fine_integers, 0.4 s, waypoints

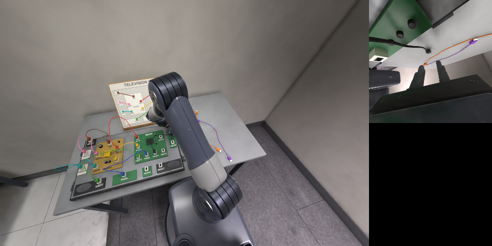R 443 18 82, -27 -72 -64, 94 -35 0, 32. Base. Head -15 51. Camera 15 135 722, 61 -16 -78, -26 -97 0
44301,1802,8187,20409,14116,-9554,3172,0,0,0,-2623,8886

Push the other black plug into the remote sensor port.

42878,-2119,3575,22723,13238,-8950,3172,1,-1,-1,-2609,8885
